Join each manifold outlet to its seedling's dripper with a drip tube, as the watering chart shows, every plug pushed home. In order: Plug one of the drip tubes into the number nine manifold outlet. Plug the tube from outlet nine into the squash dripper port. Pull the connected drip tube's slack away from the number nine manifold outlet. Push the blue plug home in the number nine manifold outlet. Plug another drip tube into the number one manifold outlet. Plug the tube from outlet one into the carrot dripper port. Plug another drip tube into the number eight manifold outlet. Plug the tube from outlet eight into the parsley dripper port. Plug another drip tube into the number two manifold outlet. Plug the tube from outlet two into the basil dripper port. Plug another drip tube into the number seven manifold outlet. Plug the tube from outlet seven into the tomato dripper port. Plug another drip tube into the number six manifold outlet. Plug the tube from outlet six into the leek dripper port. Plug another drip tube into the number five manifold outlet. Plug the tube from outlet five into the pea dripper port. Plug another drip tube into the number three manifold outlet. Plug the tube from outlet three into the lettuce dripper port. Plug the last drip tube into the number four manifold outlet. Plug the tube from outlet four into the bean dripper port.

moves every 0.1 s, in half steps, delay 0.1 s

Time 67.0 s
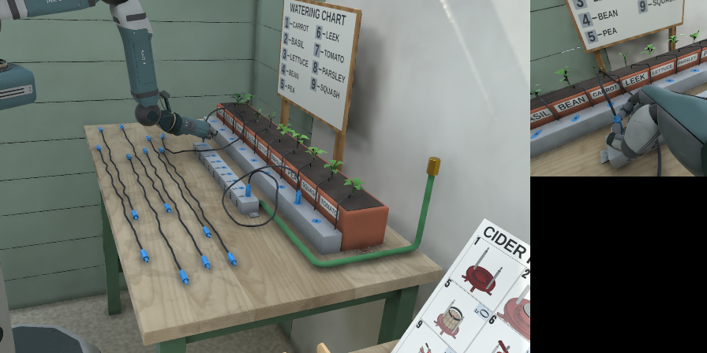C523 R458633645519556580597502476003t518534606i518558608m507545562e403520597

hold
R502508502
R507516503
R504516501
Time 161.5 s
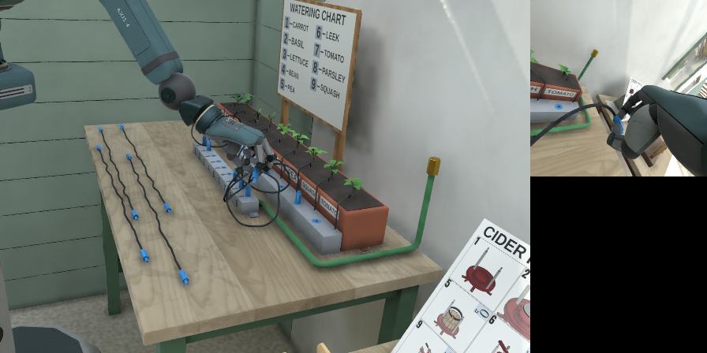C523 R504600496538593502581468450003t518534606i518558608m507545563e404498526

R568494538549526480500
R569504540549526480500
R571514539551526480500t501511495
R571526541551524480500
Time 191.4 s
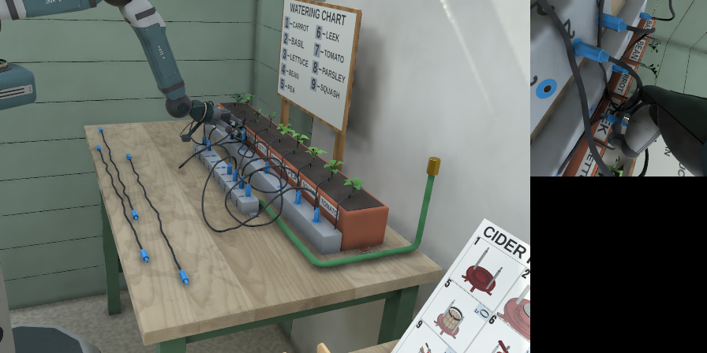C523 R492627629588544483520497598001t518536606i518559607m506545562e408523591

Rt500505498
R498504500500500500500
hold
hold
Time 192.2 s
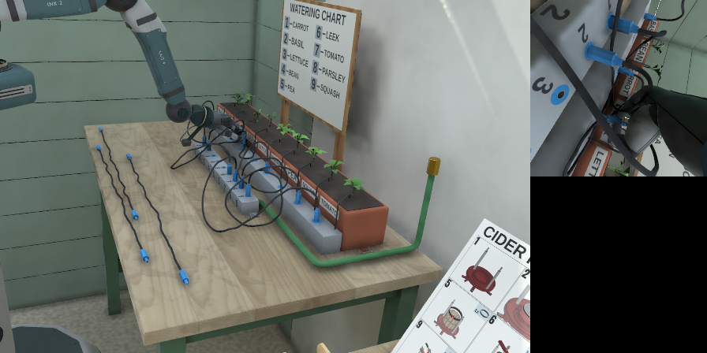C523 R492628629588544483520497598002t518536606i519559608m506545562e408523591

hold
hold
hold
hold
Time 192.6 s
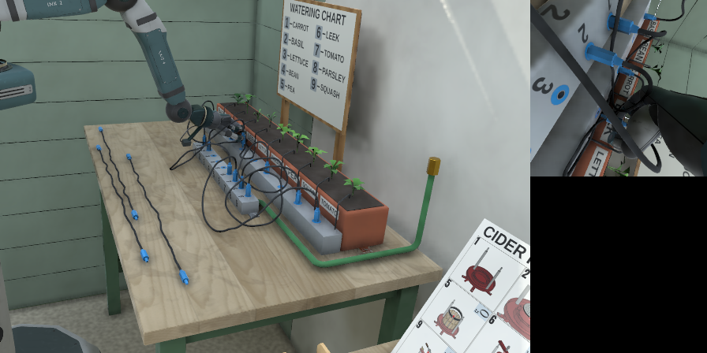C523 R492628629588544483520497598002t518536606i519559608m506545562e408523591

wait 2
R501506504
R501510506
R501512504
R500512502
R500510500502500500500
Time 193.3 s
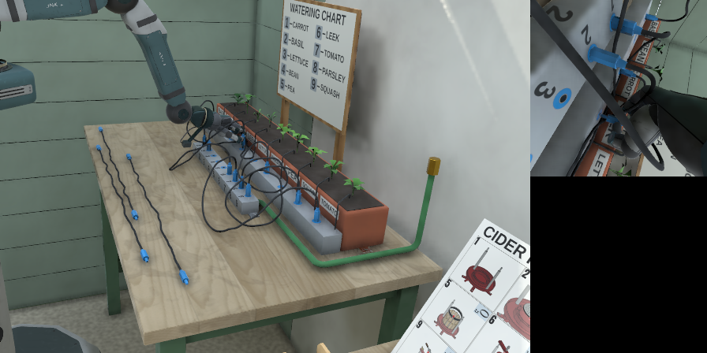C523 R492629630588544483520497598002t518536606i519559608m506545562e408525591

R500510498504502499500
R500510498504502499500
R500510498504502497500t501507497i501493497
R500510498t502508497i501492496
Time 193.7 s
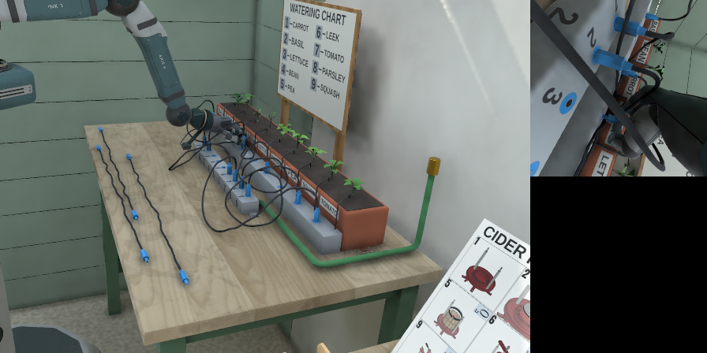C523 R492631630588544484521495598002t517536606i519559608m506545562e408526591

R500508498500500500500t502509496i501491495
Rt502510495i501490494
Rt502512494i502489494
hold
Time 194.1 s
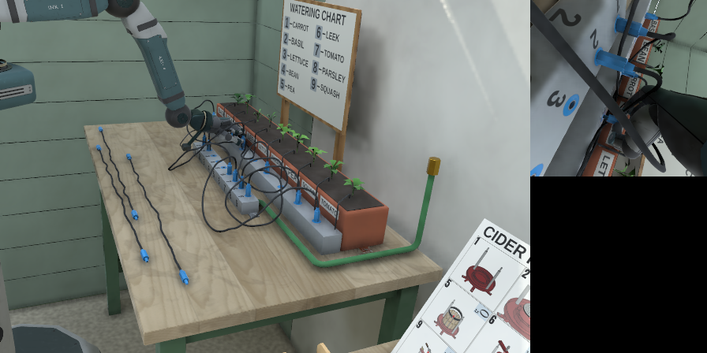C523 R492631630588544484521494598001t517536606i518559608m506545562e408527591

Rt503515492i503486492
R500506500500500498500t504520488i504481488m500499501
R500508498t504521487i504481487
R500514498500500498500
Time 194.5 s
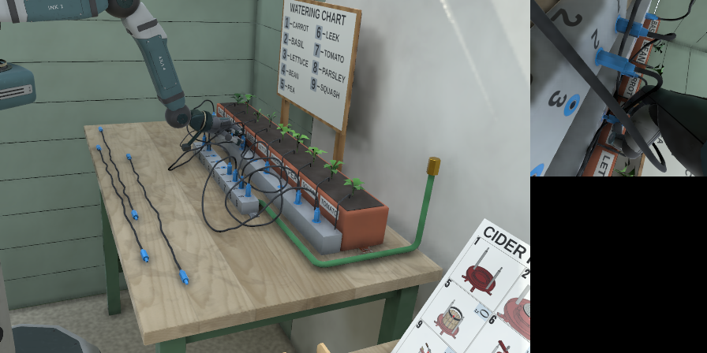C523 R492631630589544484521494598001t517536606i518559607m506545563e408527592

R499520496
R499522496i504480487m500501499
R497526496
R499530494
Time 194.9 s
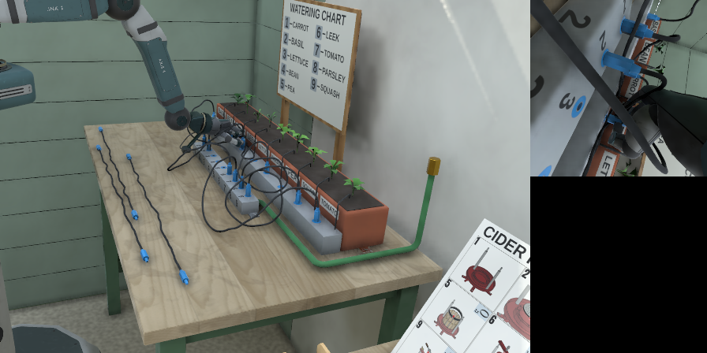C523 R492632630589543484521493598000t516537605i518559608m506545563e409529592

R499530494
R499524494
hold
hold
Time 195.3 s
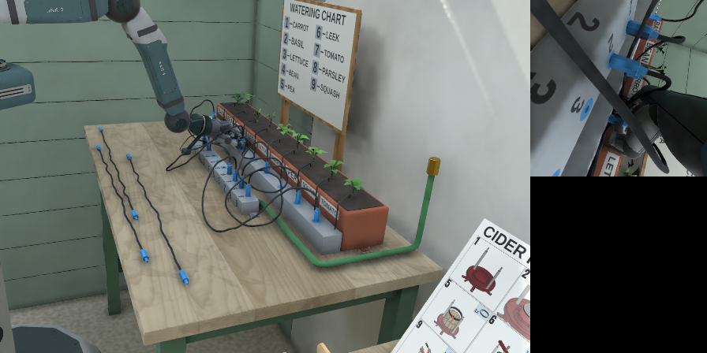C523 R492634629589543484521493598000t515537605i518559608m506546562e409530592

R498512498i504480487
R498504500t504513492i503486491m500499503
R500502500t503502498i501497497m500498507
R498502500t502493502i499505500m500498511
R490490500496498501500t501493501i499506500
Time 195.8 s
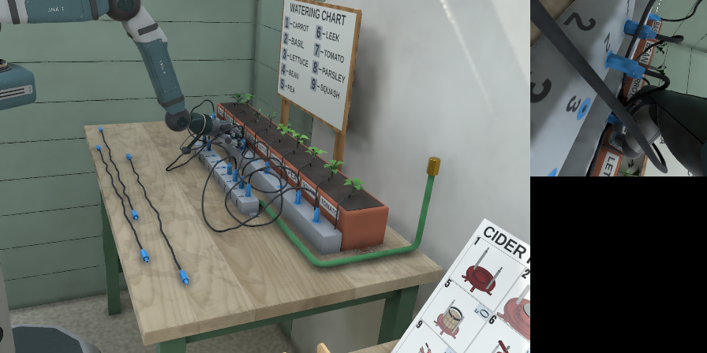C523 R492633630589544484521493598000t516536606i519559607m506544565e409529592

R482472501495498505500t501493501i499506501m500500503
R476452505492498514500i499504500m500500502
R473440507488498525500t500499500i500501500m500500501
R481438506483500538500
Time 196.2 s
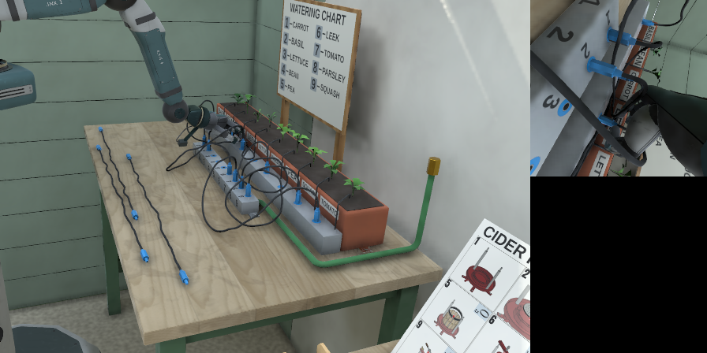C523 R488627630587547484520498598011t518529607i518565608m506543573e406520592

R493442503479504549500i500499500
R500444502488512553500
R502446502500524551500
R504450501515534544500
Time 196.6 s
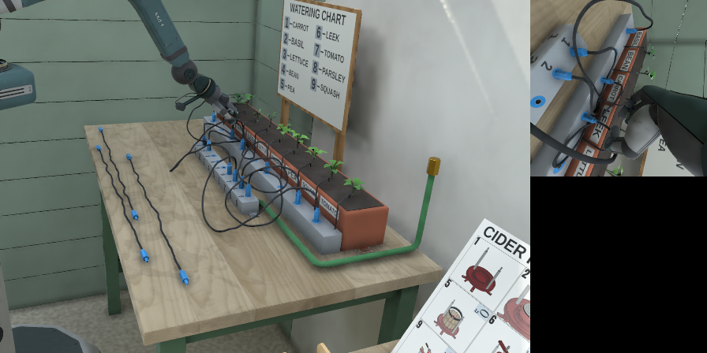C523 R484614631563573474522516596010t518529607i517565608m506543574e399500588

R506456501523542534500
R506462501528546527500
R504466499531548523500
R504468497534548518500
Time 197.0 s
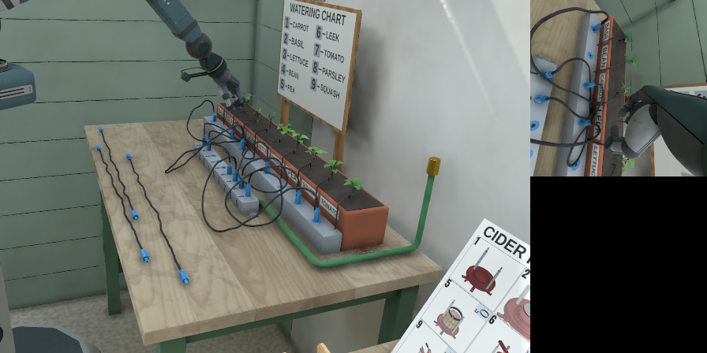C523 R484606631537589472544509589010t518529607i517565608m506543574e398497586

R506470497534548516500
R506470497534546516500
R503472495533546514500
R501474496531542512500
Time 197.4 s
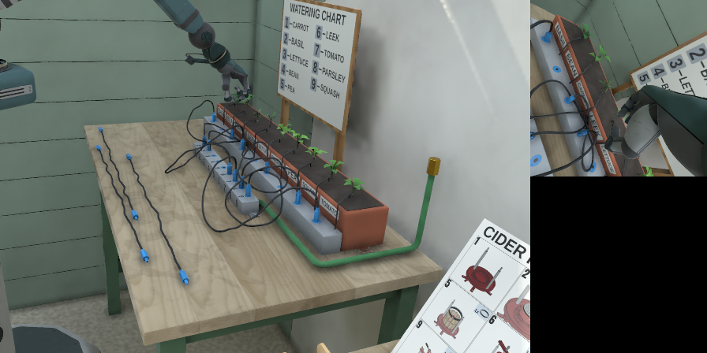C523 R484599631517598486573497568010t518529607i517565608m506543574e397493584

R501478496527534511500
R502484498522528508500
R502490498515520505500
R502496498509512504500
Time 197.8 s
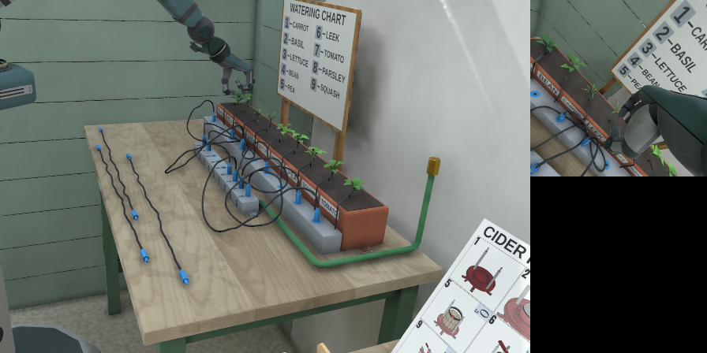C523 R484594631508600504589492545010t518529607i517565608m506543574e395490582

R502500498502504502500
hold
hold
R481508497502502502500
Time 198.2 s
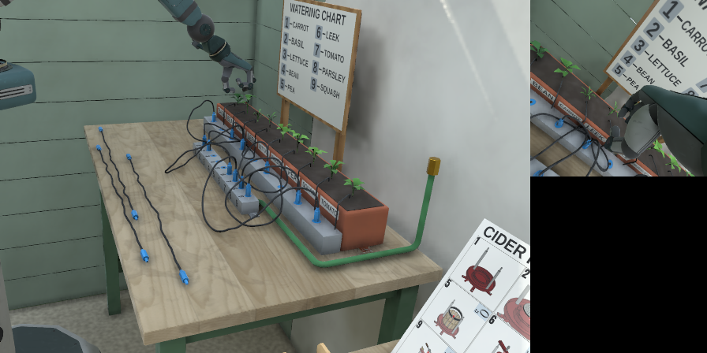C523 R485593631506600507591491540010t518529607i517565608m506543574e395489581

R462514493507506503500
R443516489509508504500
R426522486511510506500
R407528483514512508500
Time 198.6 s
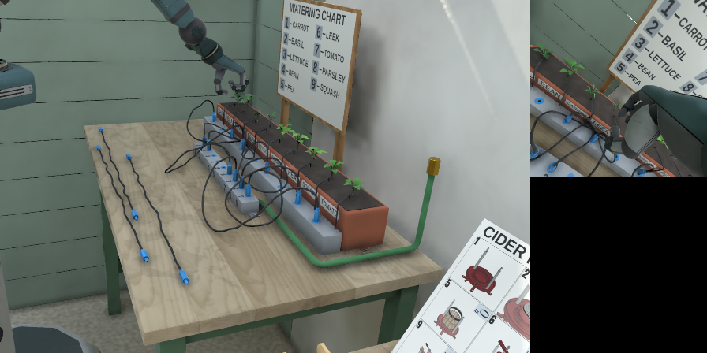C523 R477595630505599511593492536010t518529607i517565608m506543574e392486580

R391534482516514509500
R382536480516516511500
R380538478516516511500
R382540480516514511500
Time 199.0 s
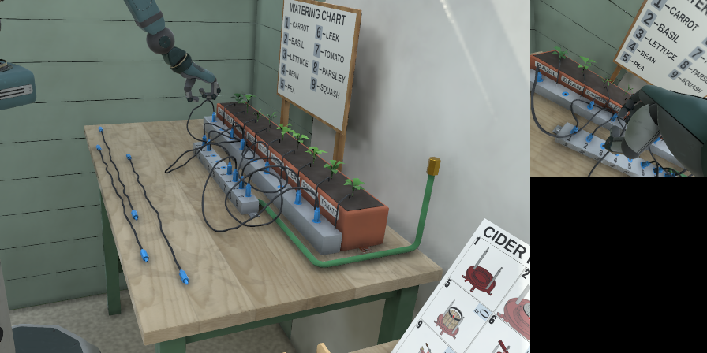C523 R454601626501597522597494525010t518529607i517565608m506543574e386480580

R382544482516512511500
R384550481516510511500
R387560483514510511500
R397572485512506510500
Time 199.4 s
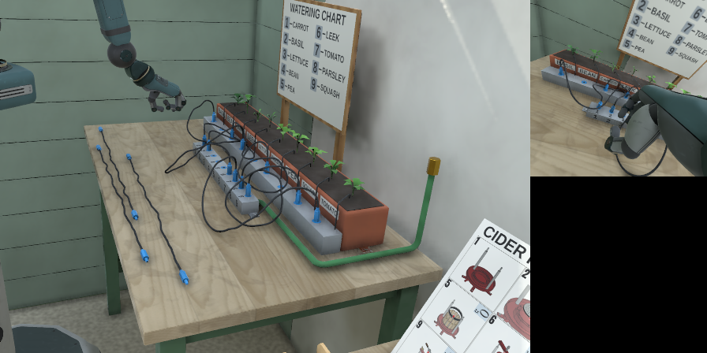C523 R429610622496594535599498515010t518529607i517565608m506543574e383479582

R410586487510504508500
R431596491507500507500
R452600495
R469590496500496502500
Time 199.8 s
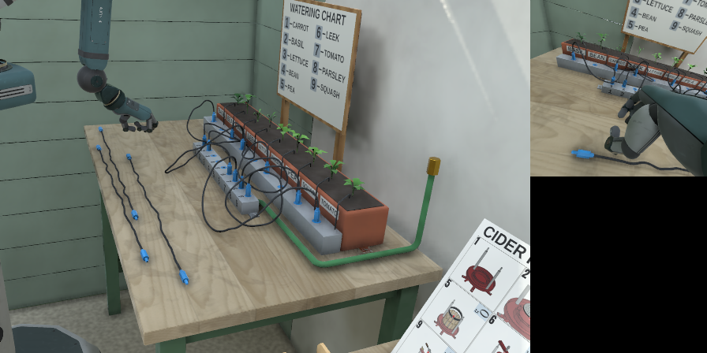C523 R410627619492590542599503512010t518529607i517565608m506543574e391493594

R477574498
R485552499
R491536498
R496520499
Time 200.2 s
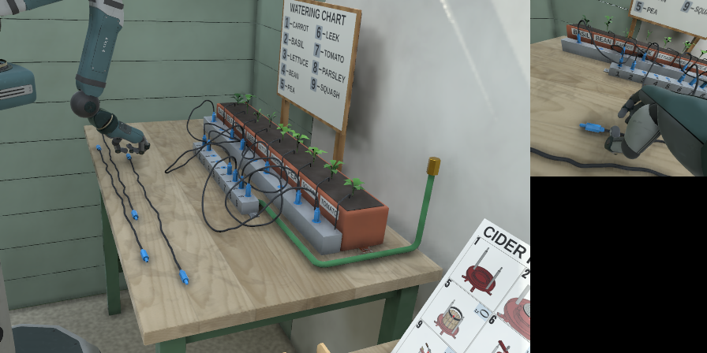C523 R404643618490590542599504514010t518529607i517565608m506543574e396511601

hold
hold
R500502500500500498500
hold
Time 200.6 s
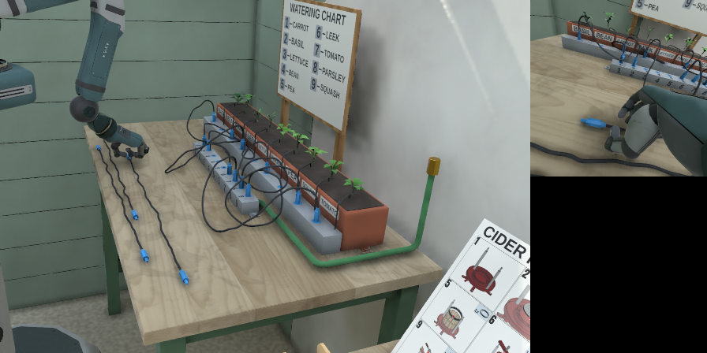C523 R404646618490590542599504514010t518529607i517565608m506543574e397514602

R500502500500500500500
R499502504
R494504520500494500500
R486510535498488500500
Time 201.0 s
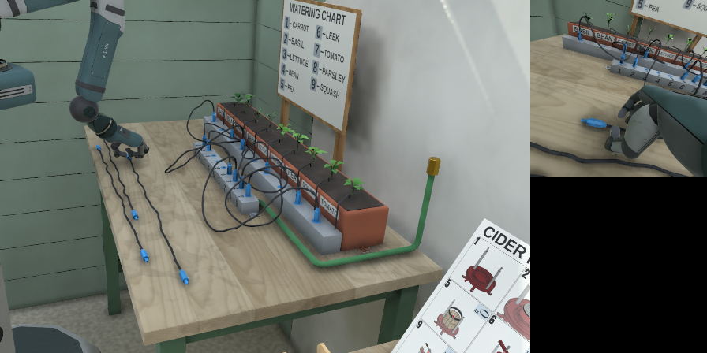C523 R403646619490590542599504515010t518529607i517565608m506543574e397514602

R485520538498488500500
R488528531500490500500
R493528518
R495520507
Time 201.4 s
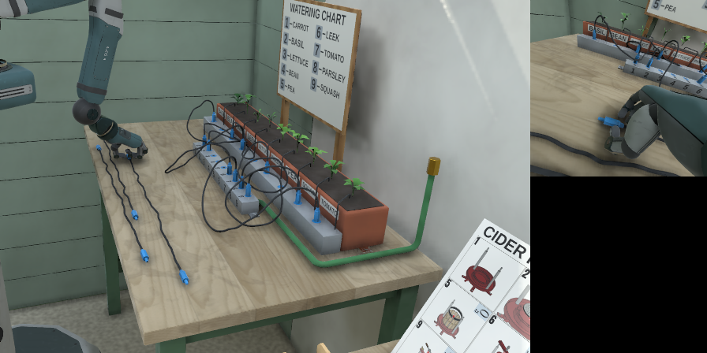C523 R401650626487590541597504523010t518529607i517565608m506543574e394517607

R498512502
R498508500
Rt500502499i500499500
Rt500504499i500497500m500500498
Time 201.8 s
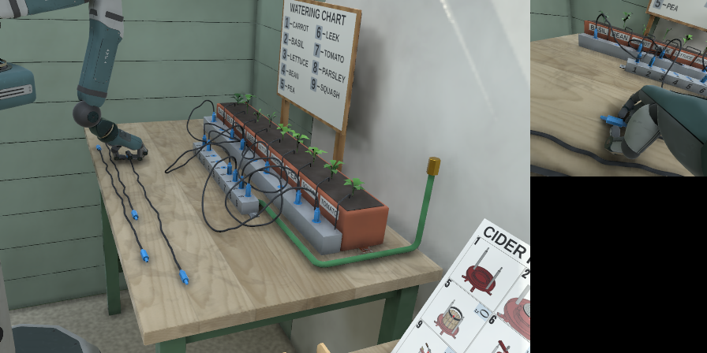C523 R401651626487590541597503523010t518529607i518564607m506543574e394519608

Rt500506498i500495499m500500497
Rt500507497i501493498m500500497
Rt501507497m500500497
Ri501495499m500500497
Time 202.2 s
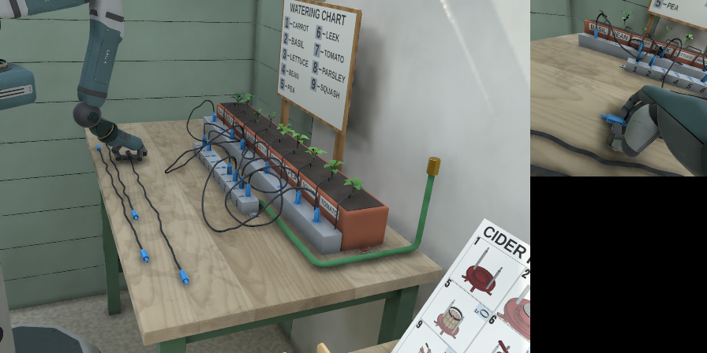C523 R401651626487590541597503523002t518534604i518560605m506543571e394519608

Rm500500497
Rt500505498i501495499m500500497
Rt500506498i501494499m500500497
Rm500500497
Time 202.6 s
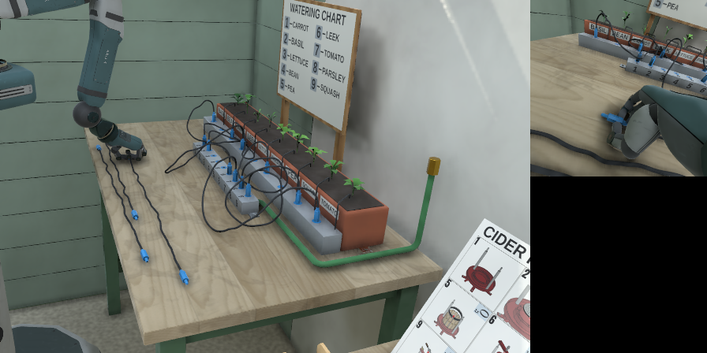C523 R401651626487590541597504523001t518535605i519560605m506543567e394519608

Rt500506498m500500497
Rt500507497i500494498m500501498
Rm500501498
hold
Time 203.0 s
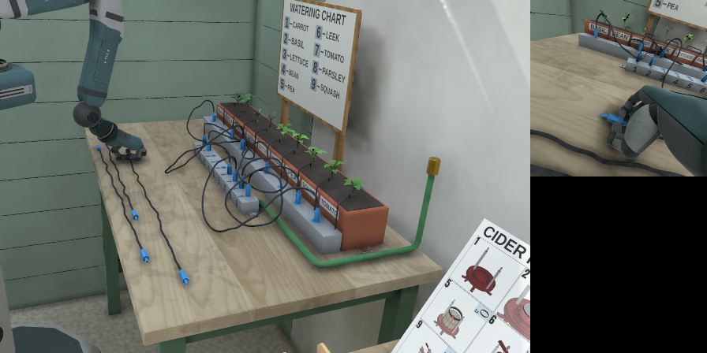C523 R401651626487590541597503523001t518535605i518559606m506544564e394519608

hold
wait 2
R500494498t501510496i502491497m500501500
R499478496t501510495
R504456491500500498500t501509496
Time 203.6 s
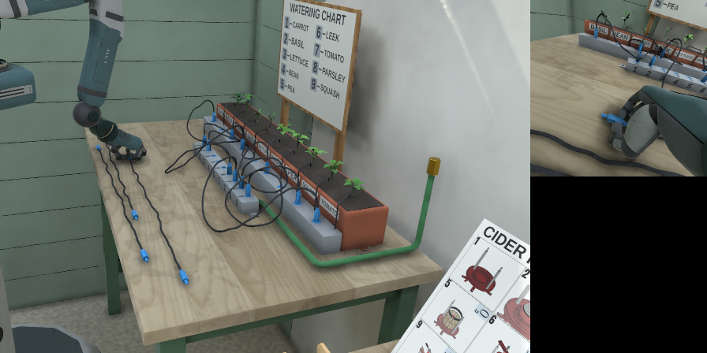C523 R401651626487590541597504523001t518536605i518559606m506544563e394518608

R510438490497498494500t500505498i500495498m500500499
R520420490493490485500t500504498i499496498
R532404488489484476500i500496498
R542392486484478470500t501505498i501495498
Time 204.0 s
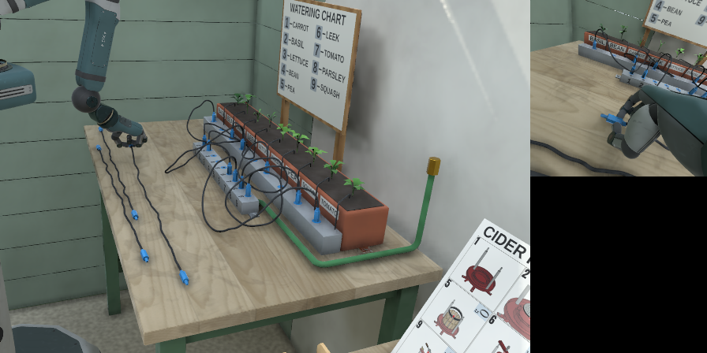C523 R403637624491592538596499526002t518535606i518559607m506545562e391504603

R548388487481474465500t501507497i501494497m500500501
R557390489478472461500t501508496i501493496
R566394491476472458500t501509496i501492496
R570404484471472457500t501508496i502493496
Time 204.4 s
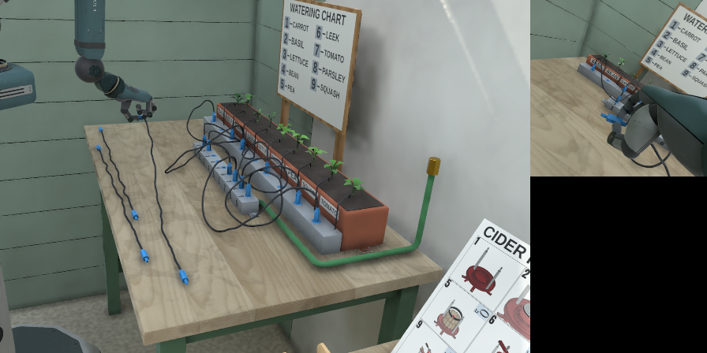C523 R414613621509596525587480545001t518535606i518559607m506545563e382482588

R570418474467474453500t501509496i502492496
R574436470465476454500t501510495i502491495
R579452468464478452500t501511494i501490495
R589470467460480453500
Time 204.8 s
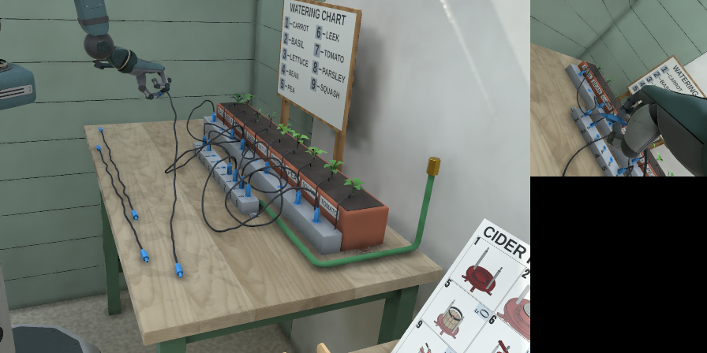C523 R431594615538592507567467567001t518536606i519559607m506545563e374470576

R595486463458484453500i502489495
R599500463457486455500
R601514462455488456500
R603536462455490456500
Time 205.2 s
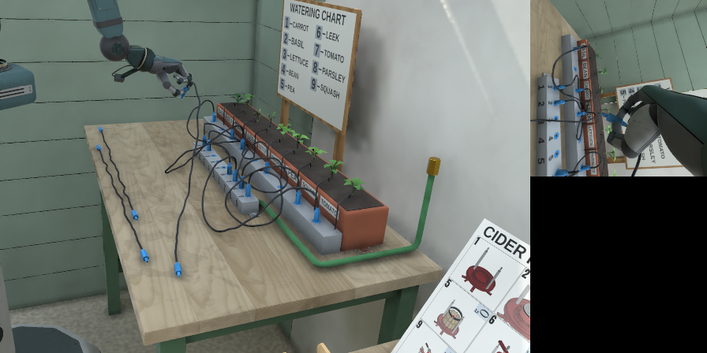C523 R452589608567573489545472584001t518536606i520559607m506545563e380474574

R599556463456492460500
R583584468461494467500
R563608476471498477500
R538620485485500487500
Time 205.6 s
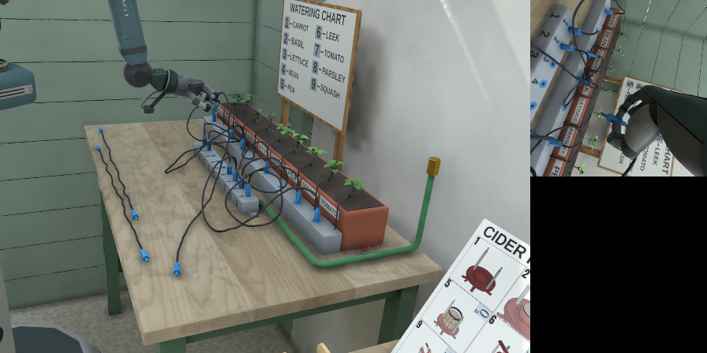C523 R473599600586545474534489594001t518536606i520559607m506545563e398491576

R517616493
R506600497
R504584499
R502562500
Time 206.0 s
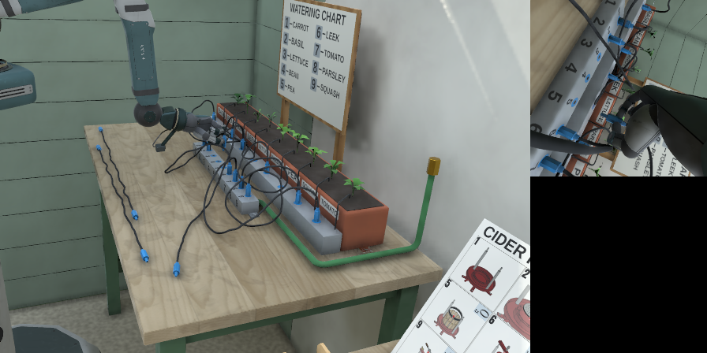C523 R479622597588537471533494594001t518536606i520559607m506545563e410514579

R500540500
R498520500t501510495i500491495
R498508502t500506497i499494497m500500499
Rt500505498i499495498
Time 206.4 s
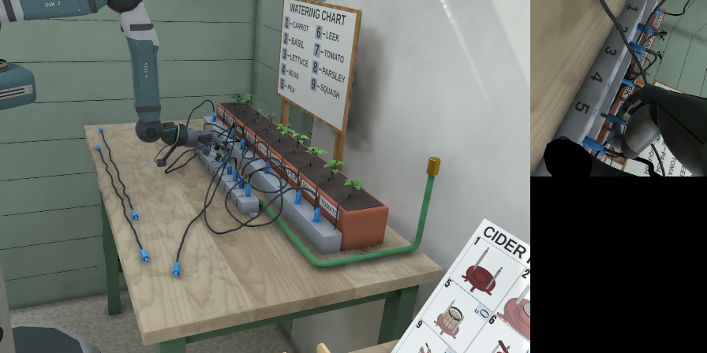C523 R480631597588537471534494594001t518536606i520559607m506545563e413523580

hold
hold
hold
R500502500500500500500
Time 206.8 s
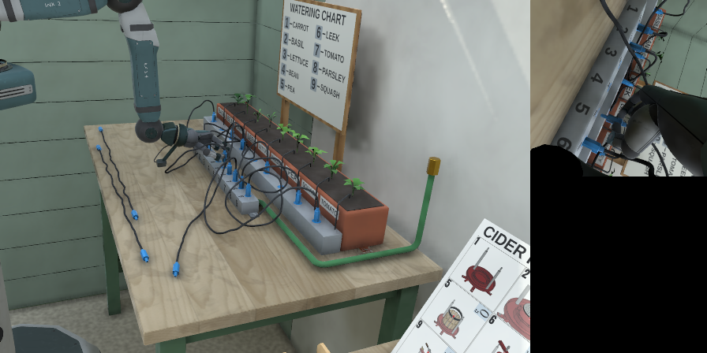C523 R479631597588538471533494594002t518535606i518559608m506545562e413523580

hold
R498506500
R496510503
R498512502
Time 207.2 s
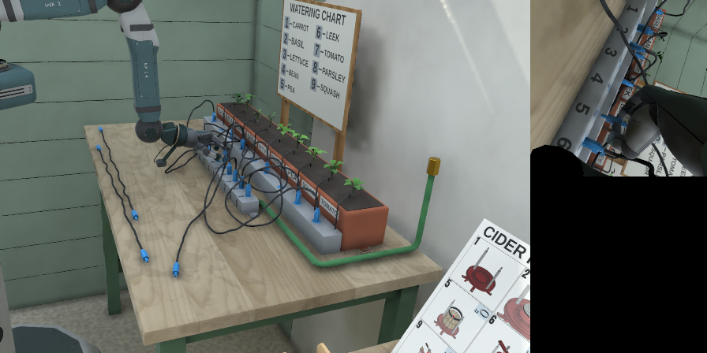C523 R479632597588538471533494594002t518535606i518559608m506545562e413523580

R500512500
R500510500
R500510500502500500500
R500510500
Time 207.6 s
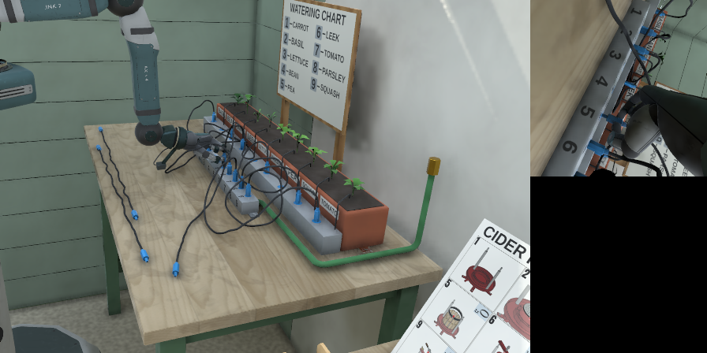C523 R479634597588538471533493594002t518535606i518559608m506545562e413525580

R502510498502500500500t500506497i501494497
Rt501507496i502493496m500500501
Rt501509496i502492496
Rt502510495i502491495
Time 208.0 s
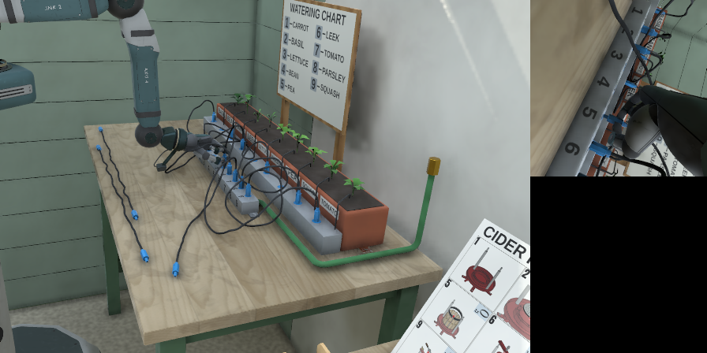C523 R479634597588538472534492594001t517536606i518559607m506545562e413526580

Rt501511495i501490495
R500506500500500500500t502514493i502487493
R500506500502500498500t503520487i503481488
R500508498503500495500t504521486i504481487
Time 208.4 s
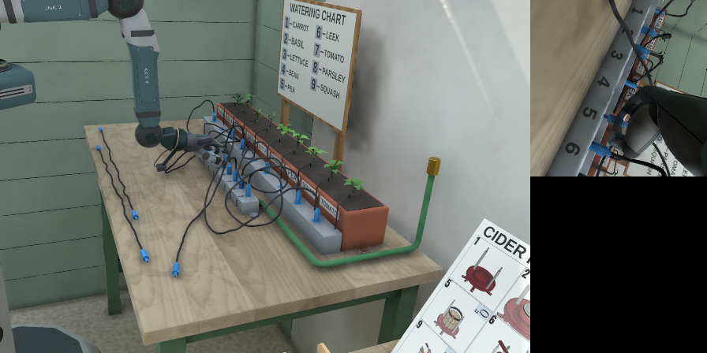C523 R479634597588538472534492594001t516536606i519559607m506545563e413526580

R497514496i502480487
R497518496
R500520498500500500500t504520487
R499524496
